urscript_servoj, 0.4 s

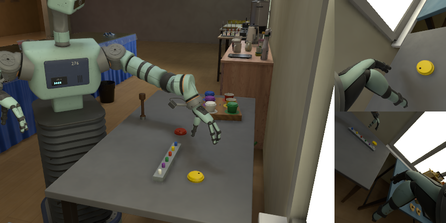R joints 56 73 -22 116 107 -91 43, 511 -237 215, 0 0 -100, 82 57 0, 81, tips 13 -10 103, 18 89 104, 3 90 105. L joints 64 49 -28 72 64 -97 76, 684 357 115, -1 1 -100, -90 -44 1, 80, tips 13 7 104, 20 -86 105, 6 -86 105. Torso joints 186. Base. Camera 1475 -204 575, -83 43 -35, 46 89 0
servoj([0.9767, 1.2671, -0.3825, 2.0247, 1.8714, -1.5913, 0.7571]) # right
rq_move(0) # right
set_thumb([0.013, -0.010, 0.103]) # right
set_index([0.018, 0.089, 0.104]) # right
set_middle([0.003, 0.090, 0.105]) # right
servoj([1.1114, 0.8598, -0.4875, 1.2571, 1.1181, -1.6912, 1.3194]) # left
rq_move(1) # left
set_thumb([0.013, 0.007, 0.104]) # left
set_index([0.020, -0.086, 0.105]) # left
set_middle([0.006, -0.086, 0.105]) # left
set_torso([0.186])
set_base([0.000, 0.000, 0.0000])

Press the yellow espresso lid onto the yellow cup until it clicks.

servoj([0.9761, 1.2679, -0.3819, 2.0258, 1.8717, -1.5909, 0.7572]) # right
servoj([1.2137, 0.6767, -0.5557, 0.9122, 1.0578, -1.3050, 0.8188]) # left
rq_move(0) # left
set_thumb([0.013, 0.008, 0.104]) # left
set_middle([0.005, -0.085, 0.105]) # left
set_base([0.000, 0.000, 0.0005])
